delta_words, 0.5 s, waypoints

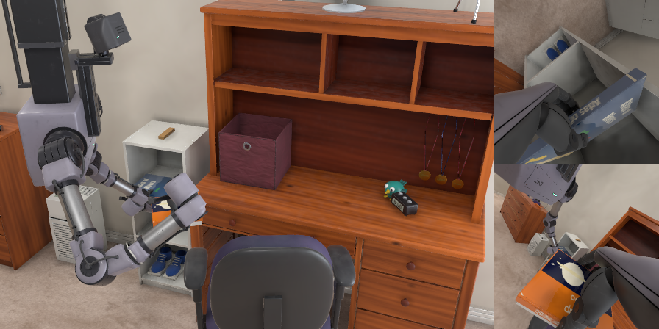R -229 859 1422, -5 96 29, -18 -30 94, 96, tips 16 -15 122, 26 109 123, 5 106 125, -16 107 122, -38 95 107. L -478 1307 2299, 31 -22 92, -7 -97 -21, 33, tips 15 -23 124, 23 -72 125, 5 -72 125, -13 -71 121, -32 -67 109. Base. Camera 1930, 0 44 90, 100 1 0

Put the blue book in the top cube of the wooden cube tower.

R up 1 close 3t496521502i498469506m501476500r504489502l493500499 L down 2 near 2 open 3t500503500i500498500m500499500r500497500l499494500 B500500500
